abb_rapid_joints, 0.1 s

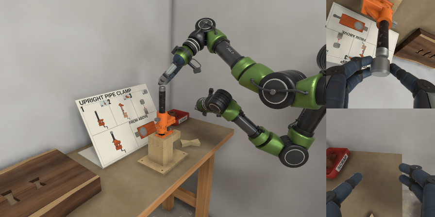R joints 6 9 120 -52 -83 154, 473 -463 160, -27 -80 -53, -95 32 -1, 66, tips 0 -42 146, 12 41 147, -12 41 147. L joints -48 73 49 -58 -109 -65, 688 -241 359, 61 -12 -79, 19 98 0, 26, tips 0 22 145, 12 -22 146, -12 -20 146. Torso joints 495. Base. Camera 611 558 528, 9 -94 -33, -100 -10 1
T_ROB_R: MoveAbsJ [5.7,8.9,120.4,-51.7,-82.9,154.1], vmax, fine, tool0;
T_ROB_R: g_MoveTo 65.9;
T_ROB_R: Set_thumb [0.0,-42.1,145.6];
T_ROB_R: Set_index [11.5,40.9,146.8];
T_ROB_R: Set_middle [-11.5,41.0,146.5];
T_ROB_L: MoveAbsJ [-47.8,73.2,49.2,-57.6,-109.2,-65.5], vmax, fine, tool0;
T_ROB_L: g_MoveTo 25.8;
T_ROB_L: Set_thumb [0.0,21.9,144.7];
T_ROB_L: Set_index [11.5,-21.9,145.7];
T_ROB_L: Set_middle [-11.5,-20.0,145.6];
Set_torso [495.1];
Set_base [0.0,0.0,0.0];

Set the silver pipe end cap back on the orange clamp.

T_ROB_R: g_MoveTo 66.4;
T_ROB_R: Set_thumb [0.0,-42.3,145.6];
T_ROB_R: Set_index [11.5,41.8,146.8];
T_ROB_R: Set_middle [-11.5,41.8,146.6];
T_ROB_L: MoveAbsJ [-47.7,73.1,49.0,-57.2,-109.5,-65.6], vmax, fine, tool0;
T_ROB_L: g_MoveTo 10.7;
T_ROB_L: Set_thumb [0.0,-1.9,135.7];
T_ROB_L: Set_index [11.5,-2.8,138.6];
T_ROB_L: Set_middle [-11.5,-0.8,138.4];
Set_base [0.0,0.1,0.0];
